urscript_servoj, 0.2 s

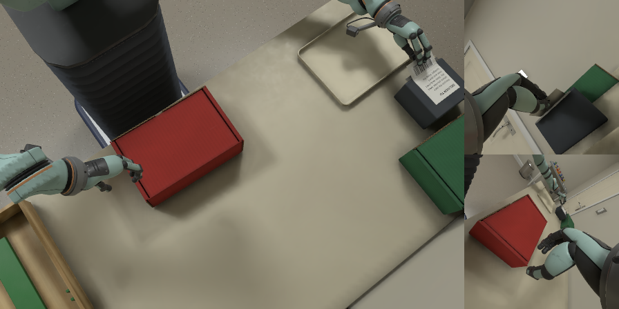R joints 49 59 -38 109 108 -76 -14, 472 -160 161, 18 -1 -98, 14 99 2, 40, tips 13 13 104, 17 66 105, 3 65 105. L joints 26 34 24 49 -60 39 60, 614 547 89, 85 0 -52, -52 0 -85, 0, tips 13 -37 104, 17 -45 106, 4 -46 105. Torso joints 277. Base. Camera 747 -100 966, -23 18 -96, 59 80 1
servoj([0.8521, 1.0263, -0.6555, 1.9057, 1.8791, -1.3275, -0.2516]) # right
rq_move(129) # right
set_thumb([0.013, 0.013, 0.104]) # right
set_index([0.017, 0.066, 0.105]) # right
set_middle([0.003, 0.065, 0.105]) # right
servoj([0.4606, 0.5877, 0.4268, 0.8511, -1.0456, 0.6776, 1.0470]) # left
rq_move(255) # left
set_thumb([0.013, -0.037, 0.104]) # left
set_index([0.017, -0.045, 0.106]) # left
set_middle([0.004, -0.046, 0.105]) # left
set_torso([0.277])
set_base([0.000, 0.000, 0.0000])

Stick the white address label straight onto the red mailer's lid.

servoj([0.8516, 1.0276, -0.6549, 1.9083, 1.8787, -1.3270, -0.2503]) # right
set_index([0.018, 0.065, 0.106]) # right
set_middle([0.003, 0.066, 0.105]) # right
servoj([0.4541, 0.6159, 0.3898, 0.9114, -1.0549, 0.6175, 1.1463]) # left
rq_move(254) # left
set_thumb([0.014, -0.051, 0.099]) # left
set_index([0.017, -0.033, 0.101]) # left
set_middle([0.004, -0.041, 0.102]) # left
set_base([0.000, 0.000, -0.0001])
